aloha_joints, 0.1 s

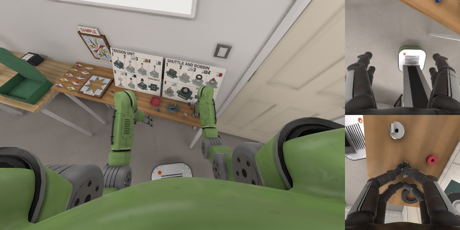R joints 6 5 17 81 134 129 138, 495 -239 870, 0 0 -100, 99 -17 0, 1, tips 18 -9 147, 18 8 146, -18 6 146, -18 -6 146. L joints -6 -44 85 65 129 137 -136, 406 165 982, 0 0 -100, 0 -100 0, 126, tips 18 74 147, 18 -74 147, -18 -74 147, -18 74 147. Torso joints 815. Camera 97 -7 1643, 47 -5 -88, -10 -99 0
[-0.100, -0.760, 1.492, 1.138, 2.245, 2.383, -2.368, 1.00, 0.018, 0.074, 0.147, 0.018, -0.074, 0.147, -0.018, -0.074, 0.147, -0.018, 0.074, 0.147, 0.099, 0.086, 0.296, 1.407, 2.335, 2.244, 2.407, 0.01, 0.018, -0.009, 0.147, 0.018, 0.008, 0.146, -0.018, 0.006, 0.146, -0.018, -0.006, 0.146, 0.815]

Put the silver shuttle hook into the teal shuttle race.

[-0.100, -0.760, 1.491, 1.138, 2.245, 2.382, -2.368, 1.00, 0.018, 0.074, 0.147, 0.018, -0.074, 0.147, -0.018, -0.074, 0.147, -0.018, 0.074, 0.147, 0.099, 0.079, 0.312, 1.414, 2.317, 2.272, 2.389, 0.00, 0.018, -0.006, 0.145, 0.018, 0.003, 0.144, -0.018, 0.003, 0.145, -0.018, -0.003, 0.145, 0.815]
